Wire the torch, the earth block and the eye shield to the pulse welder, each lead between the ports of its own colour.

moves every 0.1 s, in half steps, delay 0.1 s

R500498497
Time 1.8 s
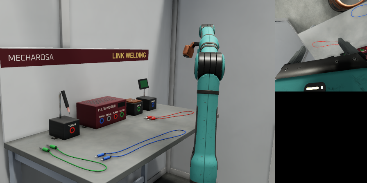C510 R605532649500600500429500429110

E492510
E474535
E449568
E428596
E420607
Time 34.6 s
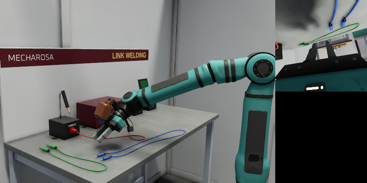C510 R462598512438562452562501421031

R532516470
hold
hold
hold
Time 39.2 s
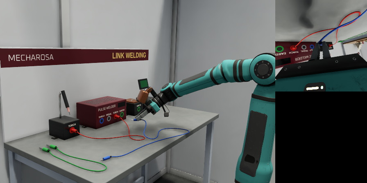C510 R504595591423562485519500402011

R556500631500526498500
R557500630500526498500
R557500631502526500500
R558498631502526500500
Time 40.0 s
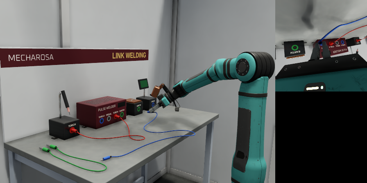C510 R523595636422562508489500401011

R557498629500528500500
R559500629500526500500
R556498629502526500500
R558500629502526499500
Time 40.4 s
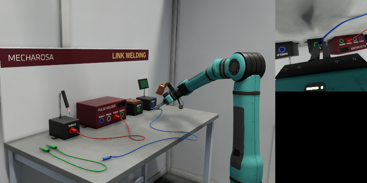C510 R534596659424562520474499404011

R557500629501526497500
R556500629502526499500
R550502626502526499500
R525510616502526499500
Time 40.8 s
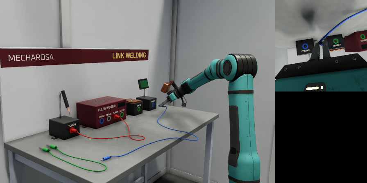C510 R544596682428562531460500409011

R496518602502526499500
R470522575502522499500
R460522551502516499500
R470514524501510502500
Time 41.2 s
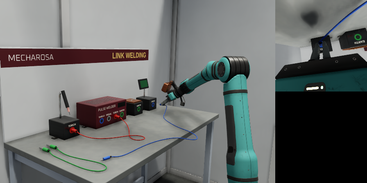C510 R546599701434562542446500416011

R484506508
hold
R499496498
hold
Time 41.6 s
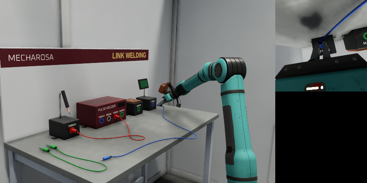C510 R542601704436562545443500418011

hold
R491498501
R485498503
R480498507
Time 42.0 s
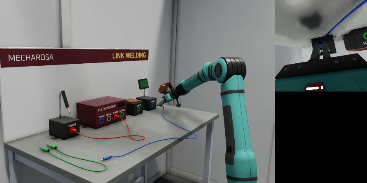C510 R542601704435562545443500418011

R483496507502502499500
R487496506
R489496505
R489496505
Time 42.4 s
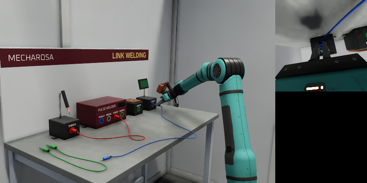C510 R538601706436562546442500418011

R487496506
R487496506
R487498506501500502500
R487498506
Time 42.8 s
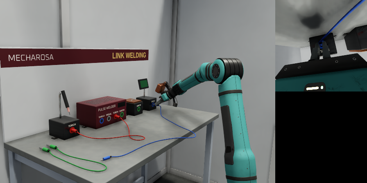C510 R536601707436562546442501418011

R486498508
R486498508501500502500
R483500510
R485500510
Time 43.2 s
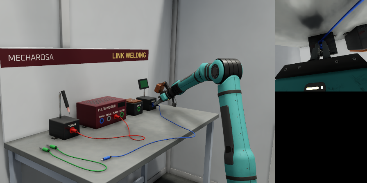C510 R535601708436562546442500418011

R487500509
hold
hold
R497498502
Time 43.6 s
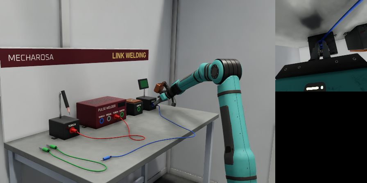C510 R534601709436562545443500418011

R503496498500500500500
R505496497
hold
hold
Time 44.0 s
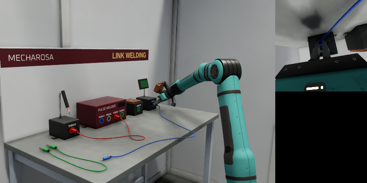C510 R534601709436563545443500418011

R502496496
hold
R502496496502500499519
hold
hold
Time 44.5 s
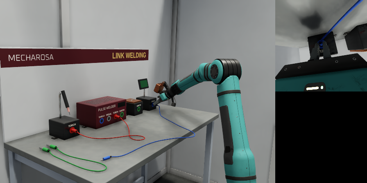C510 R534601709436562545443500418023

hold
R505490494
R517478486
R527462469500498500500
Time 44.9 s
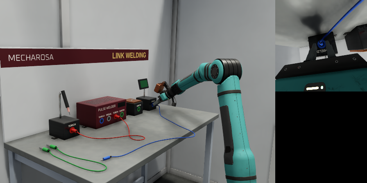C510 R535601708436562545443501418030

R529450448500496500500
R516454421500490500500
R492470396500484500500
R470488378500478500500
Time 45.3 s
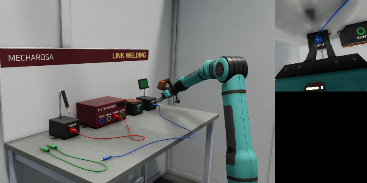C510 R539593699435562543446501416030

R457496371500476500500
R456498368500476500500
R456500367500476500500
R455500366498474501500
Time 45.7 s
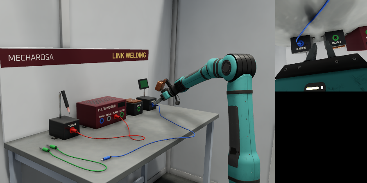C510 R532593677429562534458501409030

R456500366497474499500
R455500367497474499500
R457500367499474498500
R456500367500474500500
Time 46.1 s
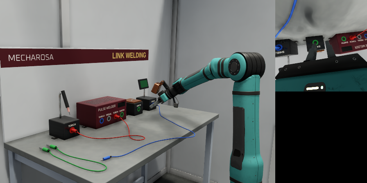C510 R524593654425563522472500404030

R455500367500474500500
R456500366500476500500
R456498366498476500500
R457500367498474500500
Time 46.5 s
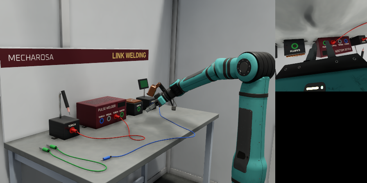C510 R517594631423563512486501401030

R457500368498474500500
R459500367500474500500
R458500368500474500500
R459498366500474500500
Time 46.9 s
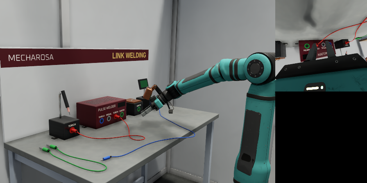C510 R509594608422563500501501400030

R458500369498474500500
R459498367498474500500
R460500369498474500500
R458500369500476500500
